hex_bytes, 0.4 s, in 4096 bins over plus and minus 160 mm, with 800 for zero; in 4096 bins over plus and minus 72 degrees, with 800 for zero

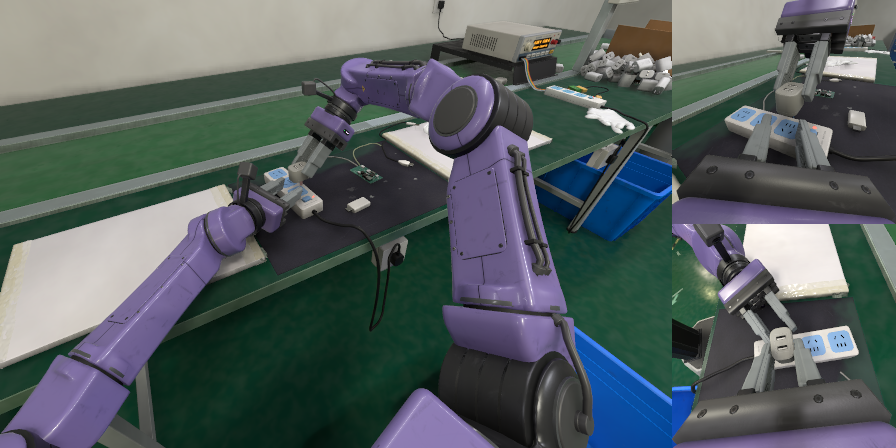R -69 345 574, -57 71 -42, -60 -1 80, 29. L -104 382 542, 42 19 89, 86 22 -46, 35. Camera 433, 0 66 75, 100 0 0

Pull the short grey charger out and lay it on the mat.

7DE78F66F80480B46BFEB8507F77EF8008008009DF
